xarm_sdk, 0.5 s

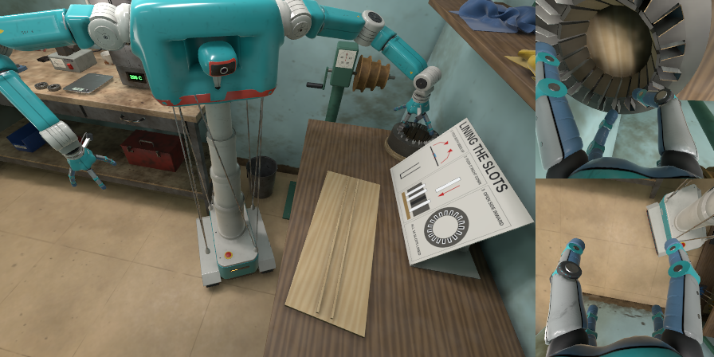R 102 -485 918, -25 2 -97, 87 45 -21, 126, tips 0 -73 123, 72 0 123, 0 72 123, -72 0 123. L 179 798 1002, -9 24 -97, 20 -95 -25, 33, tips 0 23 123, 96 0 108, 0 -24 123, -96 0 108. Base. Camera 933 -71 1605, -67 21 -71, 26 96 3
right.set_servo_cartesian([102.4, -484.6, 917.8, -167.6, -7.2, 115.9])
right.set_gripper_position(850)
right.move_thumb(0.0, -72.6, 123.2)
right.move_index(72.4, 0.0, 123.3)
right.move_middle(0.0, 72.4, 123.3)
right.move_ring(-72.4, 0.0, 123.3)
left.set_servo_cartesian([179.3, 797.6, 1002.0, -165.2, 2.1, 12.4])
left.set_gripper_position(224)
left.move_thumb(0.0, 23.0, 123.3)
left.move_index(96.4, 0.0, 108.0)
left.move_middle(0.0, -23.6, 123.5)
left.move_ring(-96.4, 0.0, 108.4)
base.move(0.0, 0.0, 0.0)

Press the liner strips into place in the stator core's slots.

right.move_thumb(0.0, -72.5, 123.2)
right.move_index(72.3, 0.0, 123.3)
right.move_middle(0.0, 72.3, 123.3)
right.move_ring(-72.3, 0.0, 123.3)
left.set_servo_cartesian([157.0, 796.5, 1014.9, -165.2, 2.0, 12.4])
left.move_thumb(0.0, 23.3, 122.4)
left.move_index(96.4, 0.0, 108.1)
left.move_middle(0.0, -23.5, 123.5)
left.move_ring(-95.6, 0.0, 108.6)
